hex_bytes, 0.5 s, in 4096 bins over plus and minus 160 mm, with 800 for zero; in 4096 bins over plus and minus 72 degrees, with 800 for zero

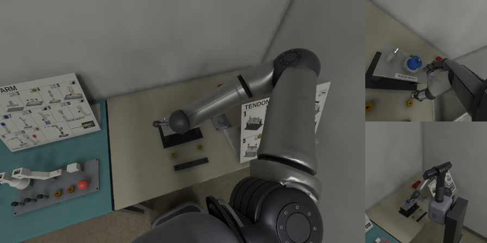R 6 573 351, 0 100 0, 27 0 96, 59, tips 12 3 105, 20 75 106, 6 75 105, -8 34 54. Base. Head -24 57. Camera 743, 0 84 54, 100 0 0

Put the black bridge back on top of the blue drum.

64C49CBFB8007FB5B243D8008008008008008008008008008007F6810800800800800800
